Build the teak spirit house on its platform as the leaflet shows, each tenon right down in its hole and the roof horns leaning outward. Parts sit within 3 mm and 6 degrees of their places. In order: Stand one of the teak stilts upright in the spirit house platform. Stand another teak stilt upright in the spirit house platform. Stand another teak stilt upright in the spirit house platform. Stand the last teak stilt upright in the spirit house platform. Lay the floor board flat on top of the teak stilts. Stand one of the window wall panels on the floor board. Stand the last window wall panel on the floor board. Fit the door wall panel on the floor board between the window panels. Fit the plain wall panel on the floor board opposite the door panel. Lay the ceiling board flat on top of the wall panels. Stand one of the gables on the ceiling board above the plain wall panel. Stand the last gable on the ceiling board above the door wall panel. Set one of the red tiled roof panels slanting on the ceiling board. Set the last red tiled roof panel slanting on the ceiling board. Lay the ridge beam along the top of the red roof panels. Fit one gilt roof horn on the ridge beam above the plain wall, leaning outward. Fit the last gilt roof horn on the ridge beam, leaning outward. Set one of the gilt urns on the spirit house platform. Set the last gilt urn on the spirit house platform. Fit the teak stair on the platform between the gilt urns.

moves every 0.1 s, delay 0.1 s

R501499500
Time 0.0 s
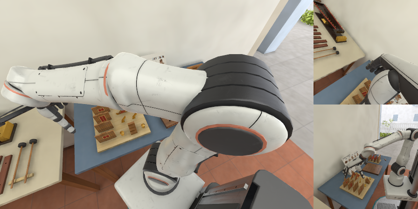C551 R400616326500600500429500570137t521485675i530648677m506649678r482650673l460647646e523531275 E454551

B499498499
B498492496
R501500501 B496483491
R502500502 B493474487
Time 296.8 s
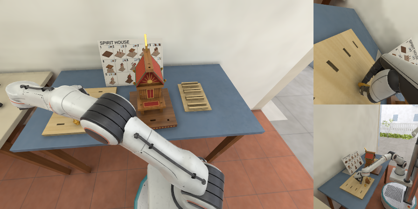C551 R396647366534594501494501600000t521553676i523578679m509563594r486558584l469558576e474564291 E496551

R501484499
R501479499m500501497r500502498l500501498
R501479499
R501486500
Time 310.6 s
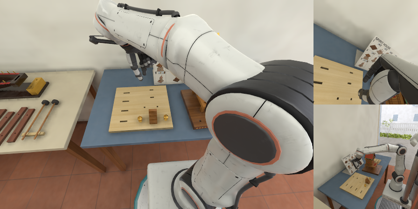C551 R478601380512599490525507597012t521543677i522589679m509562605r486557594l470556584e531531272 E496551

R443523504502482506500
R446522503502484505500
R451520503501486505500
R462515502501490504500
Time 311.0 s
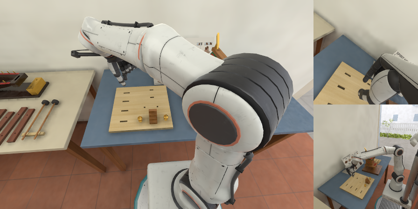C551 R454611382510599494500506600012t521543677i522589679m509562605r486557594l470556584e524532278 E496551

R473510502501494504500
R487505500501497503500
hold
R501499500
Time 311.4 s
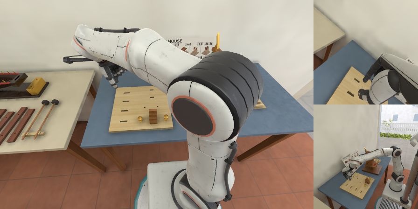C551 R446614382508600495494505600012t521543677i522589679m509562605r486557594l470556584e521533280 E496551

hold
Ri500501500
Rt500493502i500511502m499500506
Rt500474504i499527503m498505531
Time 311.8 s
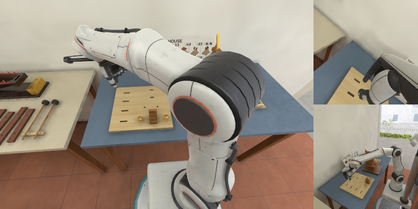C551 R446614383507600495494505600015t521541677i522592679m509562607r486557594l470556584e521533280 E496551

Rt500455502i507546501m497536561
Rt500453497i509537499m498569560
Rt500467494i507525496m501578535
R501499499t500484496i506514496m503543511
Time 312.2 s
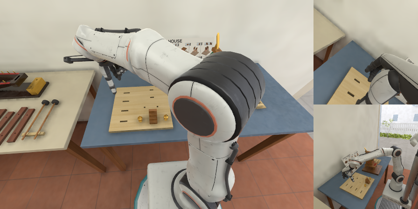C551 R446614383507600495494505600123t521489677i530639680m506627677r486557594l470556584e521533280 E496551

Rm503522500
hold
Rm500506499
B499498500
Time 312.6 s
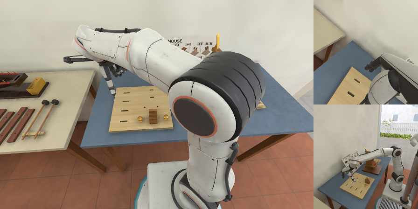C551 R446614382507600495494505600137t521484675i533643679m509649678r486557594l470556584e521533280 E496551

B495492500
B490482500
B484472500
B480465500
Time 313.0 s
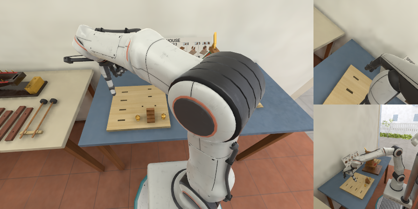C551 R447614382508600495494505600137t521484675i533643679m509649678r486557594l470556584e522533280 E496551

B475457500
B472452500
B470447500
B468444500
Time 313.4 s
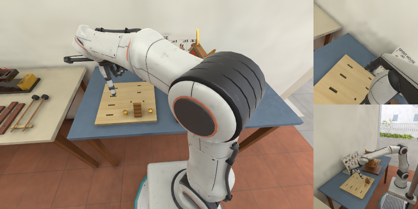C551 R447614382508600495494505600137t521484675i533643679m509649678r486557594l470556584e522533280 E496551

B467443501
B467442501
B468445500
B469447500
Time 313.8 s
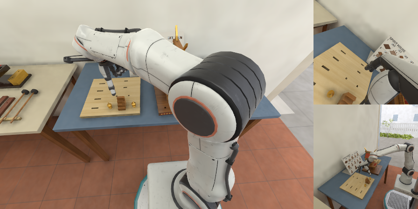C551 R446614382507600495494505600137t521484675i533643679m509649678r486557594l470556584e521533280 E496551

B472452500
B476457500
B481465500
B485474500
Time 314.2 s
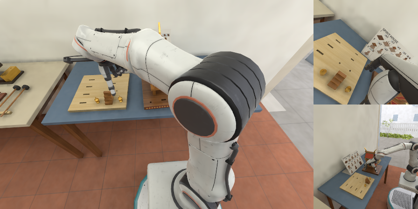C551 R446613382507600495494505600137t521484675i533643679m509649678r486557594l470556584e521533280 E496551

B490483500
hold
hold
hold
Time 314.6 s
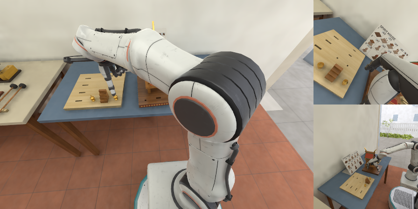C551 R446614382507600495494505600137t521484675i533643679m509649678r486557594l470556584e522533280 E496551

hold
hold
R491503500500497501500t500505501i500499499m500495500
R479506501500494501500t500510501i500494499m500489500
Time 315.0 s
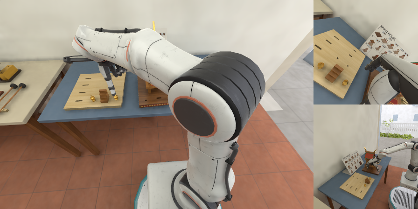C551 R445614383507600495492505600137t521485675i533642679m509648678r486557594l470556584e521533281 E496551

R471509502501492501500t500513501i500493499m500488500
R469509503501490502500t500514500m500488500
R469510502501489503500t500513500i501494499m500488500
R467510502501488503500t500513500i501489500m500488500
